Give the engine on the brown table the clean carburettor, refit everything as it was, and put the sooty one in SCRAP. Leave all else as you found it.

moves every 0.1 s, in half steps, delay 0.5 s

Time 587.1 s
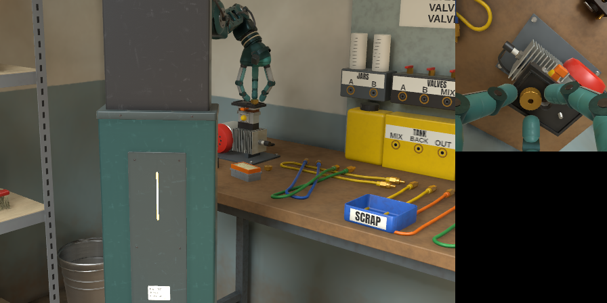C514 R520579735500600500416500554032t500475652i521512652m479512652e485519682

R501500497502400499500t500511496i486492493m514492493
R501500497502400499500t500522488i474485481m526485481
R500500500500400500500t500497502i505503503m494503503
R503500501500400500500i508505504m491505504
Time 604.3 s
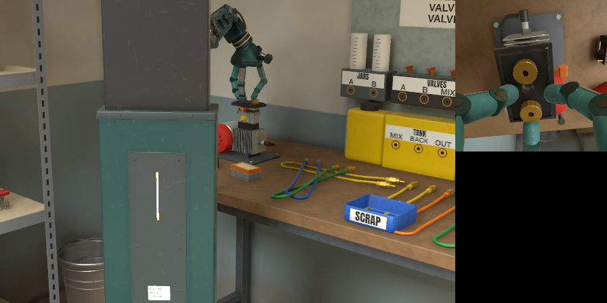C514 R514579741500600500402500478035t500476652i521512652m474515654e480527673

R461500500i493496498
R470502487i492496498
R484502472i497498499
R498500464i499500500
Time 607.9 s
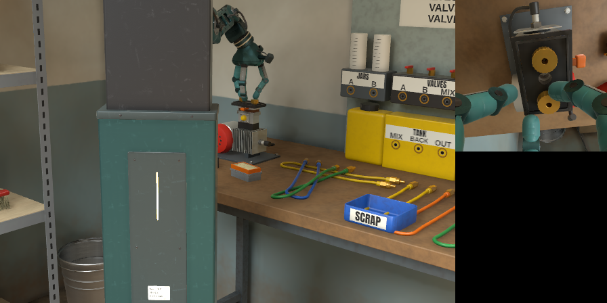C514 R514579746500600500402500479035t500476653i526515654m480511652e481523678

R511502459t500504499i501501500
R520502466t500508498
R527500482t500508497
R530500499t500502499
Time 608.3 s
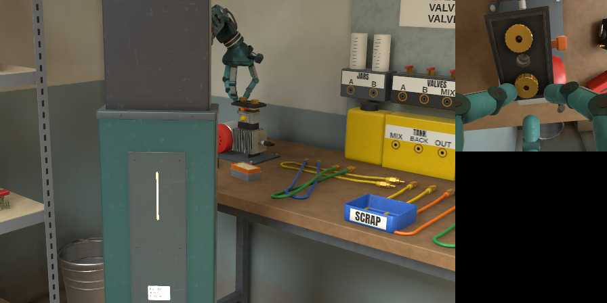C514 R507579745500600501402501479032t500473653i520512653m480512653e477525676

R531502514
R531500526t500498501
R522500531m506497498
R509500532m507496497
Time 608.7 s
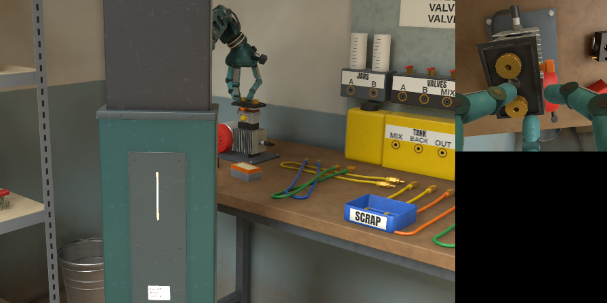C514 R510579738500600501402500479031t500476653i521512652m480512653e478529671

R488500528
R474498522m501500500
R462498515
R458500508m499501501
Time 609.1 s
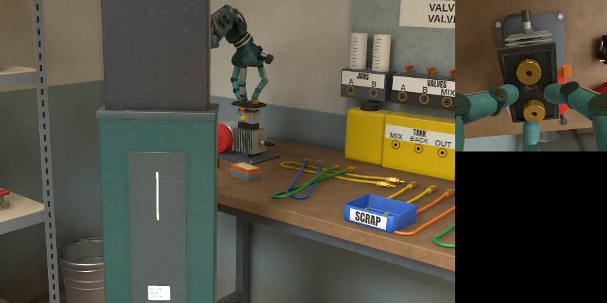C514 R515579742500600500402500478035t500476652i521512652m475515654e481527673

R465502495i493496498
R477502481i494497498
R491500468i498499499
R503500461i501500500
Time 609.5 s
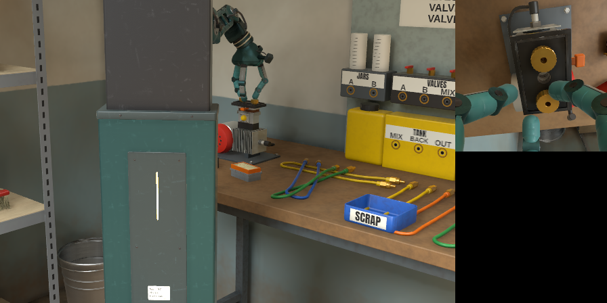C514 R514579746500600500402500479036t500476653i527515654m480512652e481523678

R514502460
R515502470t500508498
R512500497t500507498
R510500517t500502499
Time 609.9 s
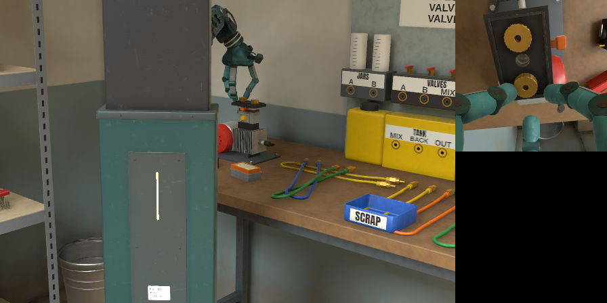C514 R507579745500600501402501478033t500473653i520512652m479512653e477526676

R509498525t500499500
R508498518
R505498509
hold
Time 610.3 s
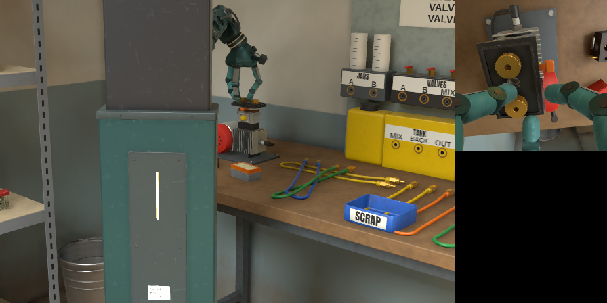C514 R510579739500600501402500479032t500476653i521512652m479512653e478529671

hold
hold
R493502483
R492504470
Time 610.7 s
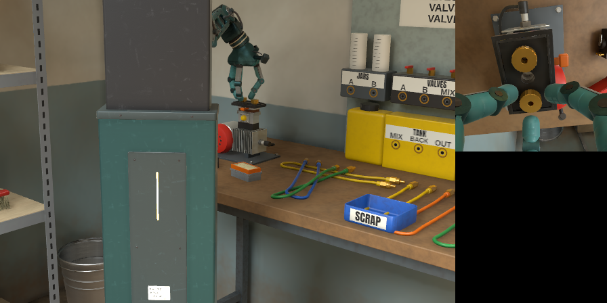C514 R512579743500600500402500479032t500476652i521512652m479512653e479527674

R506502474
R523500492
R529500511
R530500524
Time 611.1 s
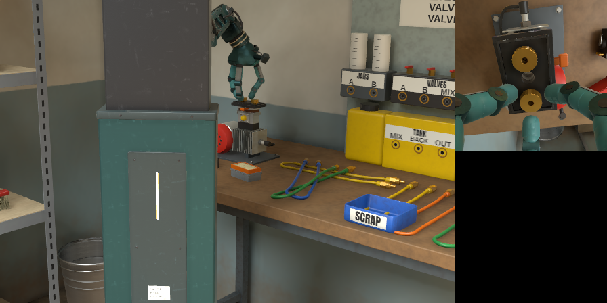C514 R511579742500600501402500479032t500476652i521512652m479512653e479526675

R521500532m507496497
R508500534m509495497
R489498529m505497498
R476498523m501500500
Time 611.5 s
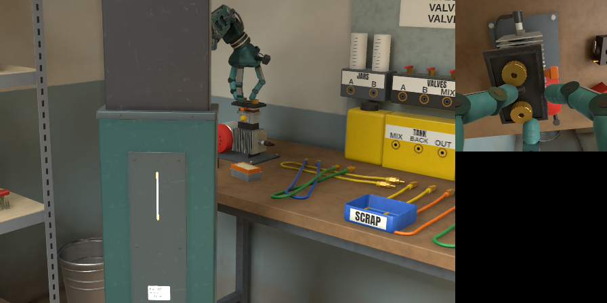C514 R512579738500600501402500478036t500476652i521512652m474515654e479529671

R464498514m499501501
R460498507i494497499
R465500495i492495498
R476502482i493496498
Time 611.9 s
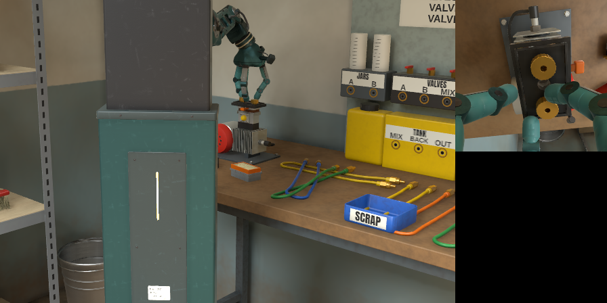C514 R516580745500600500402500479032t500476652i522513653m480512652e481525677

R489502469i498499499
R501500462i501500500
R512504461t500504499
R519506468t500507499
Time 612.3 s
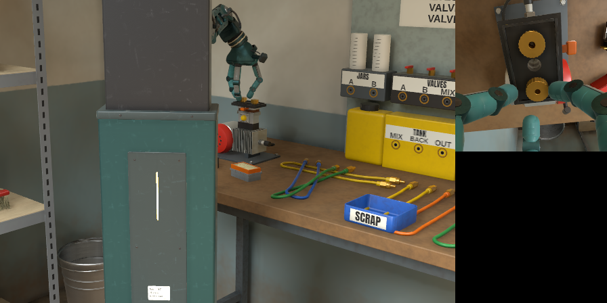C514 R509579746500600501402500479033t500476652i523513653m479512653e479523678

R524502486t500507498
R531500501t500502499
R531500514t500499500
R530500524
